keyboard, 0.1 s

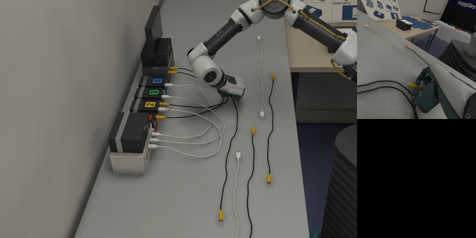R 114 944 1321, -6 94 34, 99 0 17, 0, tips 18 37 106, 19 56 109, 6 46 62, -10 43 55, -22 42 50. Base. Camera 1815, -5 62 79, 100 8 0

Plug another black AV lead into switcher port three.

-
